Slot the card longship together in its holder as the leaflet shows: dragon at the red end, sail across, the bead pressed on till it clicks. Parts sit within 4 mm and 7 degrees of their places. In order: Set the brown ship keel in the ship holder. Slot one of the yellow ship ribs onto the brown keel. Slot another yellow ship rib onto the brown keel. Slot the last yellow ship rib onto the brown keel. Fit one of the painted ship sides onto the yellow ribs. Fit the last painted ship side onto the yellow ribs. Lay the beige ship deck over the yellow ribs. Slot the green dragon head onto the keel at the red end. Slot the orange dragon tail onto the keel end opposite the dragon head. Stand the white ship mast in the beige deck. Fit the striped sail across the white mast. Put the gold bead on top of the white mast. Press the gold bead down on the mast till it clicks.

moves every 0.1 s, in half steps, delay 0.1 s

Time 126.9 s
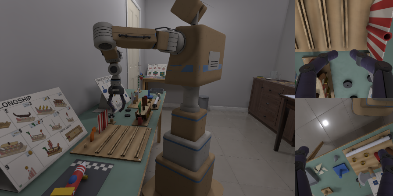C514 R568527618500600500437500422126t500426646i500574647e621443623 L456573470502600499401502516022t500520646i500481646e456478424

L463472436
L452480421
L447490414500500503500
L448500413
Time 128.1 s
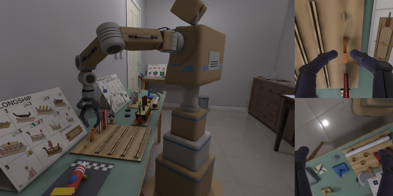C514 R568527618500600500437500422126t500426646i500574647e620443623 L431584433501600500401501516023t500520646i500481646e467483406

hold
L502496501
hold
L502500501
L502514501
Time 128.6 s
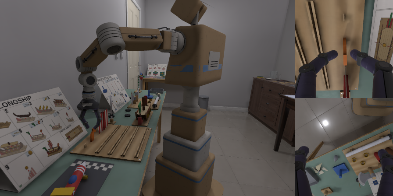C514 R568527618500600500437500422126t500426646i500574647e620443623 L431584433500600500401500516023t500520646i500481646e466483406

L500530503
L500550503
L500562503
L502552501
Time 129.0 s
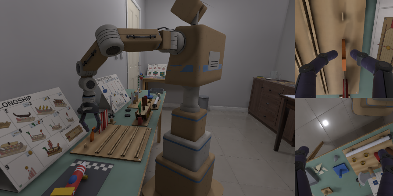C514 R568527618500600500437500422126t500426646i500574647e620443623 L431593434500600500401500516023t500520646i500481646e463487411

L503532500
L504514498
hold
hold
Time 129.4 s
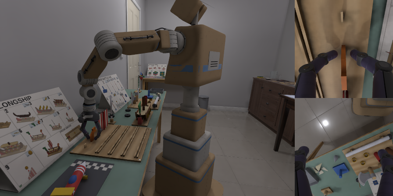C514 R568527618500600500437500422126t500426646i500574647e621443623 L431600434500600500401500516023t500520646i500481646e462489413

L502496501t500496500i500505500
hold
hold
Lt500496500i500505500
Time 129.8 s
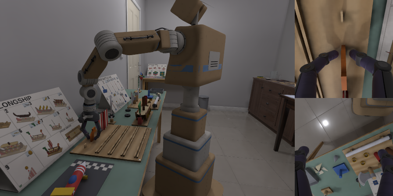C514 R568527618500600500437500422126t500426646i500574647e620443623 L431600434500600500401500516016t500517646i500484646e462489413

Lt500496500i500505500
Li500505500
Lt500496500i500505500
Lt500496501i500505500
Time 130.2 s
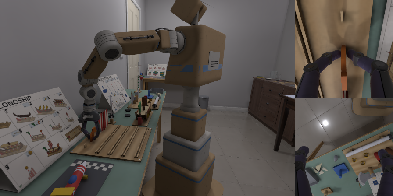C514 R568527618500600500437500422126t500426646i500574647e620443623 L431600434500600500401500516007t500512646i500489647e462489413

Li500500499
Lt500496498i500508496
Lt500487492i500522488
L503498500t500479487i500535479
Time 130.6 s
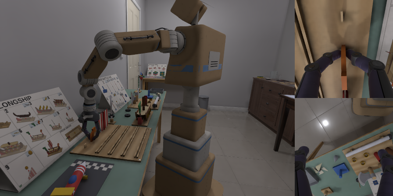C514 R568527618500600500437500422126t500426646i500574647e620443623 L431600434500600500401500516004t500510646i500490646e462489413

Lt500477486i500536476
Li500535477
hold
hold
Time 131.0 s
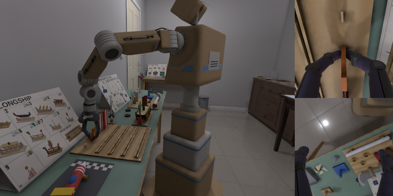C514 R568527618500600500437500422126t500426646i500574647e620443623 L431600434500600500401500516001t500509645i500492646e462489413

L502482501
L502466501
L501450498
L502440501
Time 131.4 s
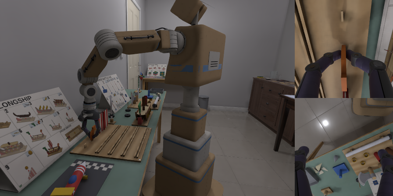C514 R568527618500600500437500422126t500426646i500574647e620443623 L431596434500600500401500516001t500509645i500492646e464486410

L506430505
L514426512498500499500
L532432533497500495500
L552440559498500490500
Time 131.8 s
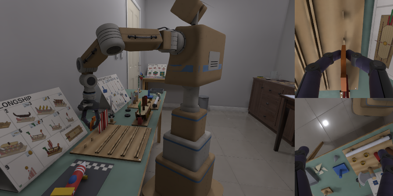C514 R568527618500600500437500422126t500426646i500574647e620443623 L432582436500600500401500516001t500509645i500492646e467483406

L565454575499500489500
L570464581498500487500
L571472586498500487500
L570476587499500486500
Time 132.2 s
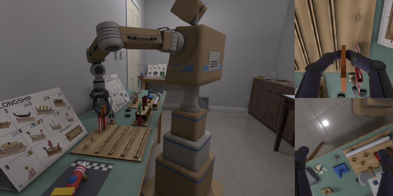C514 R568527618500600500437500422126t500426646i500574647e620443623 L446573451507600498402507516001t500509645i500492646e463481411

L567480590499500486500e461486567
L565484593499500486500e460482579
L562486593499500486500e462484586
L561486595499500486500
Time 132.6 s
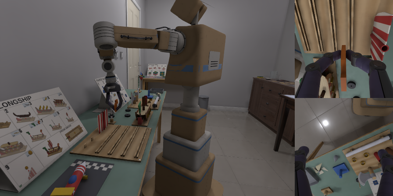C514 R568527618500600500437500422126t500426646i500574647e620443622 L459570469516599497403516516001t500509645i500492646e455478426

L559488596499500486500
L557492597499500486500
L552492598501500487500
L548492600501500487500
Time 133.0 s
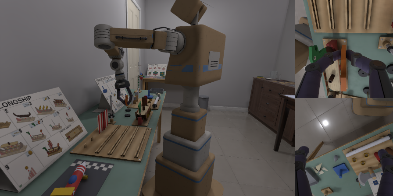C514 R568527618500600500437500422126t500426646i500574647e621443623 L472568489525597495405525516001t500509645i500492646e451478447

L547494602501500487500
L544496599501500487500e507504602
L541498602501498487500
L539500605501498487500
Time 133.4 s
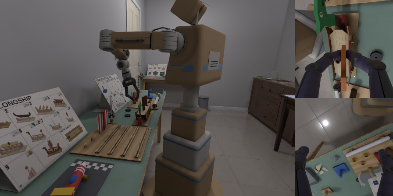C514 R568527618500600500437500422126t500426646i500574647e620443623 L482567511534594494407534516001t500509645i500492646e453480468

L536504602499500489500
L533504603499500489500
L530506606499500489500
L527510600499500489500
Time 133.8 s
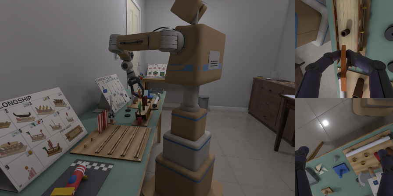C514 R568527619500600500437500422126t500426646i500574647e621443623 L490568533542590492411543515001t500509645i500492646e463483491

L524516592501500490500
L515520577501498493500e592520593
L509520550501498496500e576524565
L503514527e549522538
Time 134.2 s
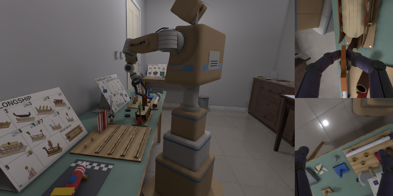C514 R568527619500600500437500422126t500426646i500574647e621443622 L495572551549587491414550514001t500509645i500492646e481487510

L501506508e524512515
Le510506506
hold
hold
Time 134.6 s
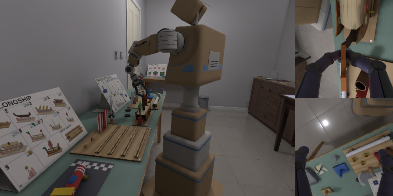C514 R568527618500600500437500422126t500426646i500574647e621443622 L495573554549587492415550514001t500509645i500492646e484489512

hold
hold
L501498493
L501498490
hold
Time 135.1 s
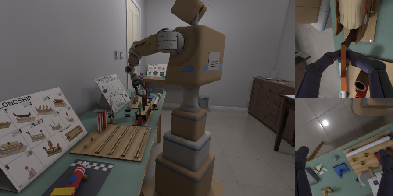C514 R568527619500600500437500422126t500426646i500574647e621443622 L495574554549587492414550514001t500509645i500492646e483489511

hold
hold
L504498493501500498500
L504500490504500495500
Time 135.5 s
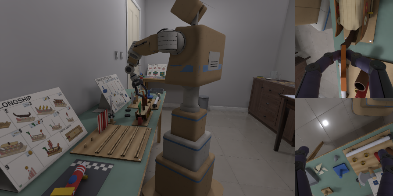C514 R568527619500600500437500422126t500426646i500574647e621443622 L495574553549587492415550514001t500509645i500492646e483489511

L505502488507498495500t500477486i500534478
L505502491
L507502492
L508500494
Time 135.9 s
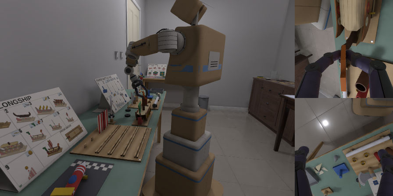C514 R568527618500600500437500422126t500426646i500574647e621443622 L496575552551586495416551515001t500509645i500492646e479490508

L510498495
L510498495
L508498494
L507498492
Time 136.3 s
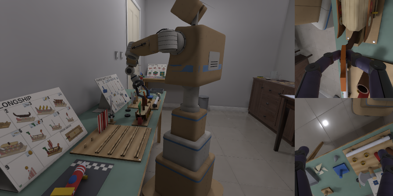C514 R568527619500600500437500422126t500426646i500574647e621443622 L497575552551586495415551515001t500509645i500492646e478490507

L508498494
L508498494500500506500
L508498494501500514500
L508496494503500524500
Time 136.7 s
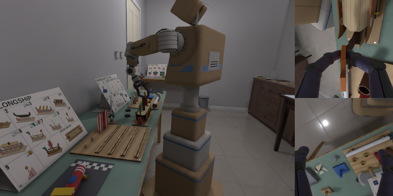C514 R568527619500600500437500422126t500426646i500574647e621443622 L498575552547588495413547515001t500509645i500492646e476489506

L510494495505500531500
L510494495507500535500
L510494495507500535500
L510496495505500534500
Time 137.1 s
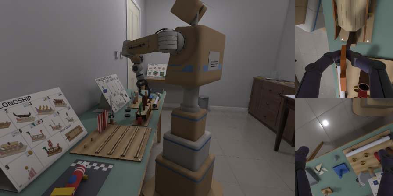C514 R568527619500600500437500422126t500426646i500574647e621443622 L500575552525597499405525517001t500509644i500492646e473487503

L508496497504500532500
L508496497505500531500e518478519
L505498497505500525500
L503500497
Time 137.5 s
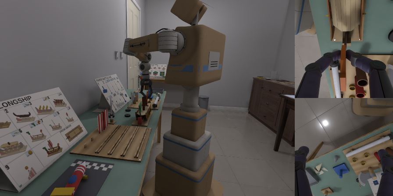C514 R568527619500600500437500422126t500426646i500574647e621443622 L501575552504600503401504517001t500509644i500491646e476483506

L501504496
L498506496
L498506496
L498506496
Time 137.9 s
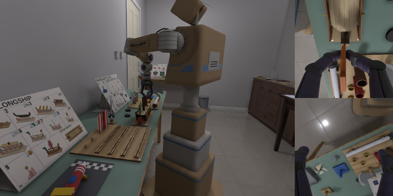C514 R568527619500600500437500422126t500426646i500574647e620443622 L500576552503600503401503517001t500509644i500491646e476484506

L500506497
L501506496
L500506494
L500506494
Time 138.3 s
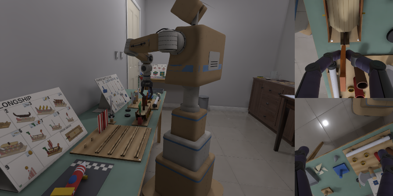C514 R568527619500600500437500422126t500426646i500574647e621443622 L500578552503600503401502517001t500509644i500491646e476485506

L500508494
L501508496
L501506496
hold
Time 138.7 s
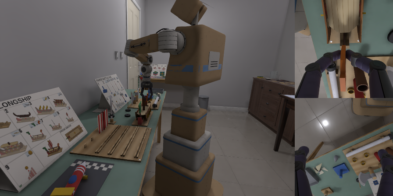C514 R568527619500600500437500422126t500426646i500574647e621443622 L500580552503600503401502517001t500509644i500491646e477486506

hold
Lt500479488i500531481
Lt500490495i500515493
Lt500501500i500500501
